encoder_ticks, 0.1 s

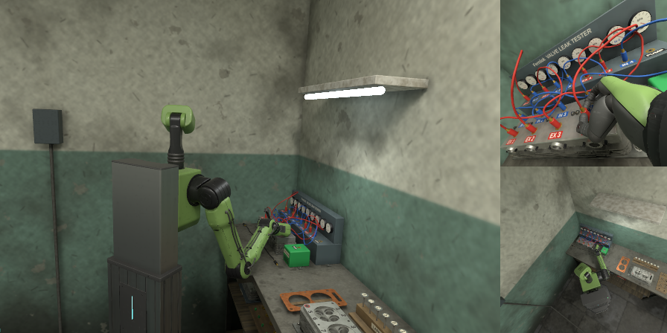R joints 13 10 103 -51 85, 644 -212 900, 72 50 -48, 54 -84 -5, 2, tips 17 35 106, 19 58 108, 6 45 62, -10 43 56. Torso joints 666. Base. Camera -910 -843 1513, 87 47 -16, 48 -88 5
2191,2166,3221,1471,3019,2,17,35,106,19,58,108,6,45,62,-10,43,56,666,0,0,2048

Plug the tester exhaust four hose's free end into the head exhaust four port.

2189,2167,3217,1472,3020,1,20,57,93,25,32,86,6,45,63,-10,42,56,666,0,0,2048
